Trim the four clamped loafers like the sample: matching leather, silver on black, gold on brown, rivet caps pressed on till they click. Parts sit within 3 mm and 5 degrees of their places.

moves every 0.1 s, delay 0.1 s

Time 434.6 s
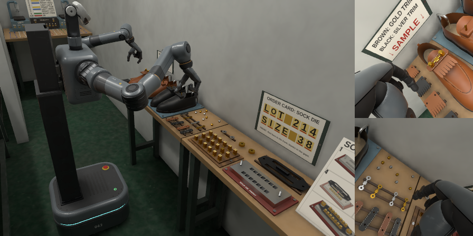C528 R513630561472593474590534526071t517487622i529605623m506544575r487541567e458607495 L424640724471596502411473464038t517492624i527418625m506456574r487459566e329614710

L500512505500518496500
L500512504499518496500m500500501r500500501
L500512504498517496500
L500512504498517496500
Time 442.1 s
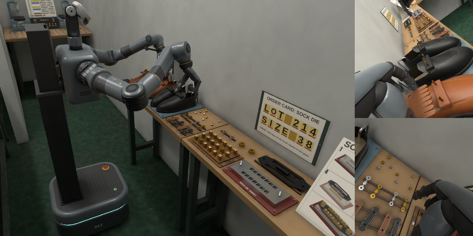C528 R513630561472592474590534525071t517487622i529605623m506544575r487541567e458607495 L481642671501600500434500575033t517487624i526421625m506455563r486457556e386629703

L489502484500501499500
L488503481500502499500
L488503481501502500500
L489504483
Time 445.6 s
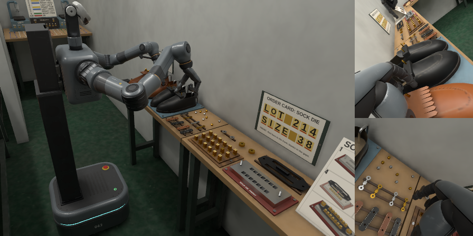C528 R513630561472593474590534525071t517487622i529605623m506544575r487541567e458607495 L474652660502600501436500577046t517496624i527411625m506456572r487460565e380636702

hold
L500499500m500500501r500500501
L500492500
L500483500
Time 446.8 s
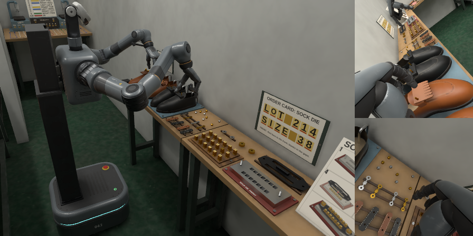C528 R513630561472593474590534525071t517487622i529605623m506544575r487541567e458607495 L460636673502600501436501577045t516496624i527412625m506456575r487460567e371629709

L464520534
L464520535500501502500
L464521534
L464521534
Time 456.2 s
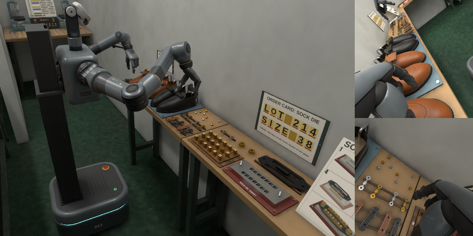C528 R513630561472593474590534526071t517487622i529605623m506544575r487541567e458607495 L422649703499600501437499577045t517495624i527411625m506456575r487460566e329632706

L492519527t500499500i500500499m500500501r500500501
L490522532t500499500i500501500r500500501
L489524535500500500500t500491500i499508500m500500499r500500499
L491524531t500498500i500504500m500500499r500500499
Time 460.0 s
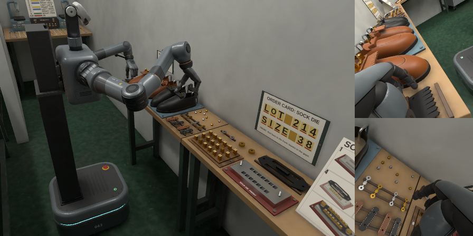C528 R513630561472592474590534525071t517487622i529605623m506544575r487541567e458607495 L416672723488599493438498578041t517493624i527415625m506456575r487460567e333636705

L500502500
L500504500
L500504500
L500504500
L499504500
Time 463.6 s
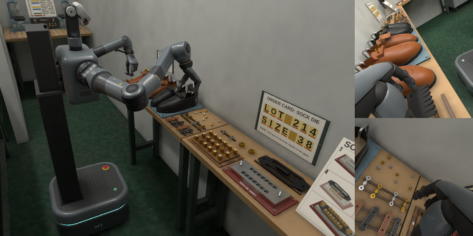C528 R513630561472592474590534525071t517487622i529605623m506544575r487541567e458607495 L417660721489599494438498578032t515487623i526421625m506455564r487458557e334633707

L524478462501499498500
L527486457501499498500
L528491455500500498500
L528494455500500497500
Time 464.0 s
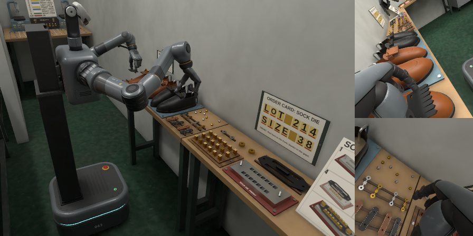C528 R513630561472592474590534525071t517487622i529605623m506544575r487541567e458607495 L429649703491600496437498578032t516487623i526421625m506455563r487458557e341632709

L528495456501500497500
L529495457501500497500
L531494457501500496500
L533494458501499496500
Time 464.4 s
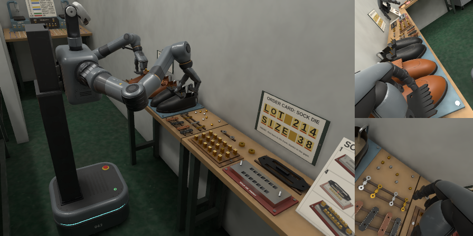C528 R513630561473592474590534525071t517487622i529605623m506544575r487541567e458607495 L442647684495600498437498578032t516487623i526421625m506455563r487458557e352634709

L534495459501499497500
L535495460501500497500
L536494461501500496500
L537494462
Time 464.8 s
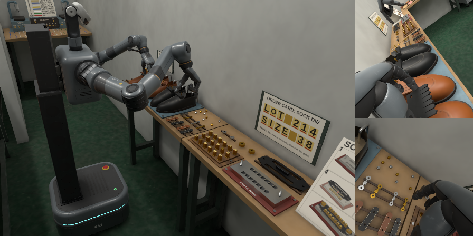C528 R513630561473592474590534525071t517487622i529605623m506544575r487541567e458607495 L455645669498600500437499577032t516487623i526421625m506455563r487458557e364634708

L538495463501500497500
L540495464501500496500
L541495466501499496500
L541495467501499497500
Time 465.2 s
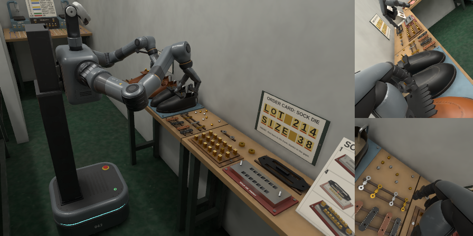C528 R513630561473592474590534525071t517487622i529605623m506544575r487541567e458607495 L474642651503600502436500577032t516487623i526421625m506455563r487458557e387632701

L541495467502500497500t505480497r500499499
L542495468501500497500
L542495468501499497500
L541496469501499497500
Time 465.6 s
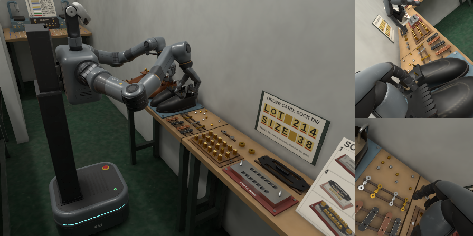C528 R513630561473592474590534525071t517487622i529605623m506544575r487541567e458607495 L489640639505600504436501577033t517487623i526421625m506455563r486457556e400628694

L538496471501500497500
L532500476501500497500
L526504482
L516510490501500498500
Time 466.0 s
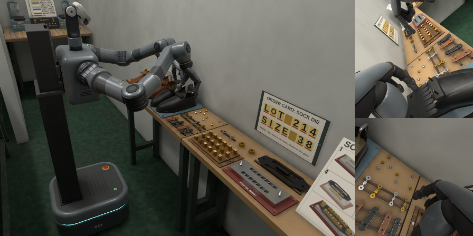C528 R513630561472592474590534525071t517487622i529605623m506544575r487541567e458607495 L507639626508600505436501577033t517487623i526421625m506455563r486457556e415622680

L507513496
L501510500
hold
Lt502480497
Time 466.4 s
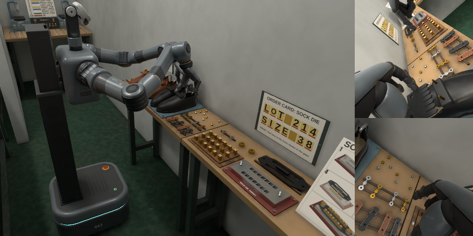C528 R513630561472592474590534525071t517487622i529605623m506544575r487541567e458607495 L510642624509599506436501577033t517487623i526421625m506455563r486457556e415623678

L500500500
L500500499
L497500495
L493501489
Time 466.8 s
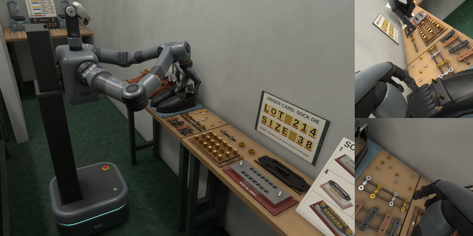C528 R513630561472592474590534525071t517487622i529605623m506544575r487541567e458607495 L510643624510599506436502577033t516487623i526421625m506455563r486457556e415623678

L490502484501501500500
L489502482501502500500
L489502482501502500500
L490503484
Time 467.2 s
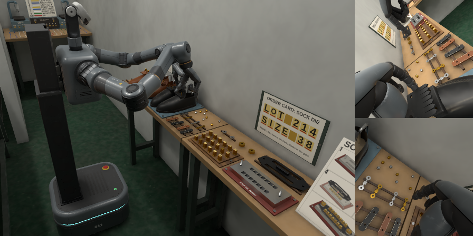C528 R513630561472592474590534525071t517487622i529605623m506544575r487541567e458607495 L506643617510599507437501578032t516487623i526421625m506455563r486457556e415625678

L493505489
L496506493
L498505497
hold
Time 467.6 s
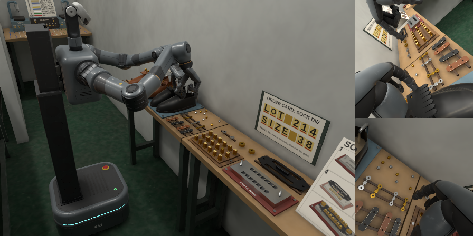C528 R513630561472592474590534525071t517487622i529605623m506544575r487541567e458607495 L503646613510599507437500578032t516487623i526421625m506455563r486457556e415627677

hold
hold
L500502500
L500505500
L500506500
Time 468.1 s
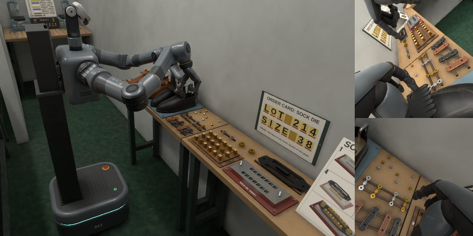C528 R513630561472593474590534525071t517487622i529605623m506544575r487541567e458607495 L503646613510599507437500578032t516487623i526421625m506455563r486457556e415627677

L500505500
L500505500
L500506500
L500507500500501499500
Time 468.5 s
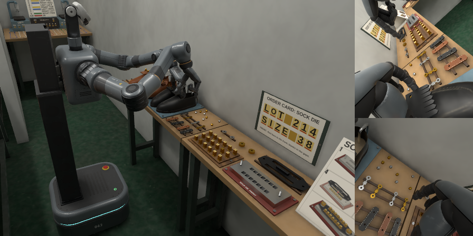C528 R513630561472593474590534525071t517487622i529605623m506544575r487541567e458607495 L503648613510599507437500578033t516487623i526421625m506455563r486457556e414628677

L500505500
L500503500500500500500
hold
hold
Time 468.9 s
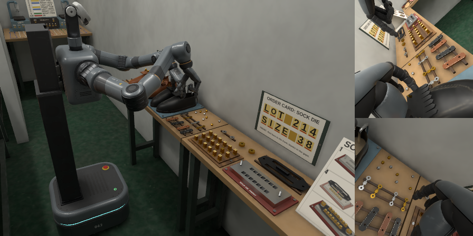C528 R513630561472593474590534525071t517487622i529605623m506544575r487541567e458607495 L503651613510599507438501578033t517487623i526421625m506455563r486457556e414629677

hold
Lt502490499i499510499
Lt500501500i500501500
Li500499500
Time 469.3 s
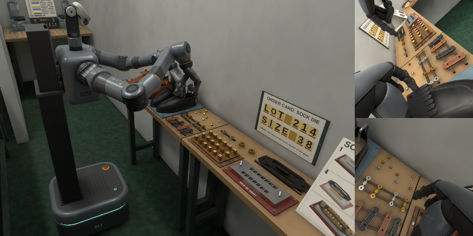C528 R513630561472592474590534525071t517487622i529605623m506544575r487541567e458607495 L503651613510599507438501578033t517488623i526421625m506455563r486457556e414629677

Lt500501500i500498500
Lt500501500i500498500
Lt500502500i500498500
Lt500507500i500493500m500501504r500501504
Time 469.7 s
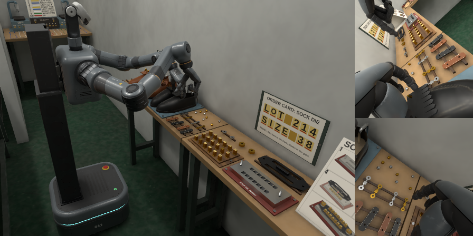C528 R513630561472592474590534525071t517487622i529605623m506544575r487541567e458607495 L503651613510599507438501578037t516490623i527419625m506455563r486457556e414629677

Lt500506500m500500506r500503506
Lm500500506r500502507
Lm500500506r500501506
Lm500501505r500500504
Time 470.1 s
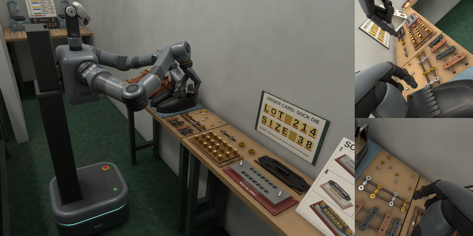C528 R513630561472592474590534525071t517487622i529605623m506544575r487541567e458607495 L503651613510599507438501578046t516496623i527412625m506455570r487460563e414629677

Lt501499500m500501504r500500503
hold
hold
L500496501m500500501
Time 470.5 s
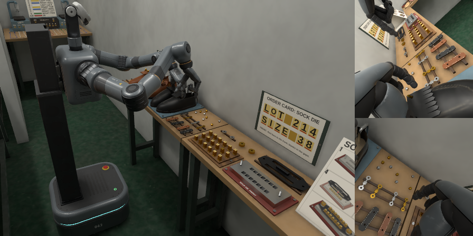C528 R513630561472592474590534525071t517487622i529605623m506544575r487541567e458607495 L503651613510599507438501578045t517495623i527412625m506457574r487460566e414629677

L500488500
L499478501
L499470502
L497465510
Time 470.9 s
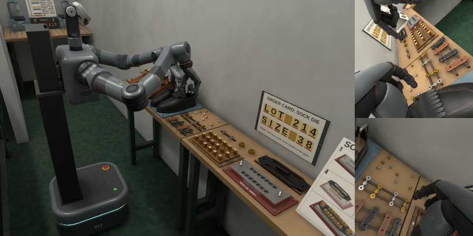C528 R513630561472592474590534525071t517487622i529605623m506544575r487541567e458607495 L503644613510599507438501578045t517495623i527412625m506457575r487460566e415627677

L494463521500500501500
L490470534499500501500
L488484544499500501500
L486496550
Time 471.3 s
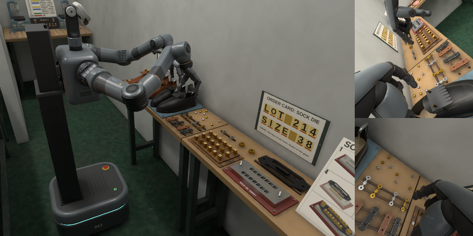C528 R513630561472593474590534526071t517487622i529605623m506544575r487541567e458607495 L499630626510599507438501578045t517495623i527412625m506457575r487460566e412622684

L485504552499500502500
L485508551
L485509551
L485509551500499502500
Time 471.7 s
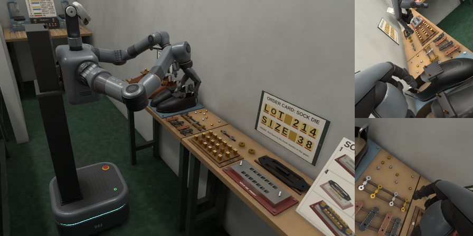C528 R513630561472593474590534526071t517487622i529605623m506544575r487541567e458607495 L492633648508599505438501578045t517495623i527412625m506457575r487460566e401625695

L484509550
L482509550
L481509550499500501500
L480508549499500502500
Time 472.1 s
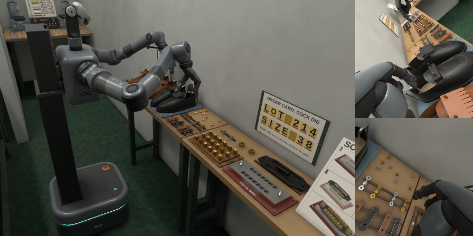C528 R513630561472593474590534526071t517487622i529605623m506544575r487541567e458607495 L484637670507600504437501578045t517495623i527412625m506457575r487460566e389628702

L478509548
L477509547500500502500e473498513
L476508547
L474508546499499501500
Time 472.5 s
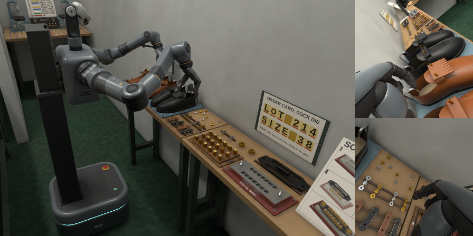C528 R513630561472593474590534526071t517487622i529605623m506544575r487541567e458607495 L474640690505600503437500578045t517495623i527412625m506457575r487460566e378628707

L472509545499499502500
L471509545
L471508544500500502500
L470509543
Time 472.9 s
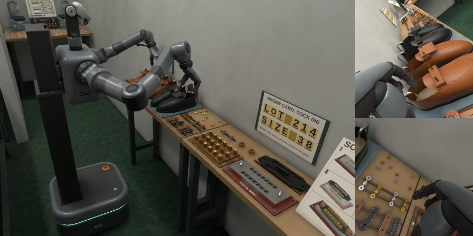C528 R513630561472593474590534526071t517487622i529605623m506544575r487541567e458607495 L461644710503600502437500578045t517495623i527412625m506457575r487460566e367627710

L469509542499500501500
L469510542499500501500
L470512542500500502500
L472518538
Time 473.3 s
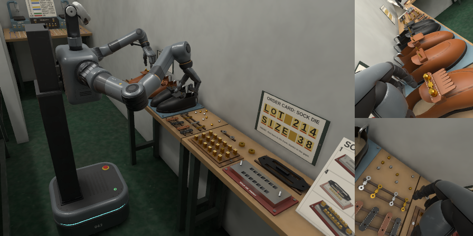C528 R513630561472593474590534526071t517487622i529605623m506544575r487541567e458607495 L448649728502600501437500578045t517495623i527412625m506457575r487460566e359626712

L477527532
L483532523500500501500
L491532513
L496528505500499501500
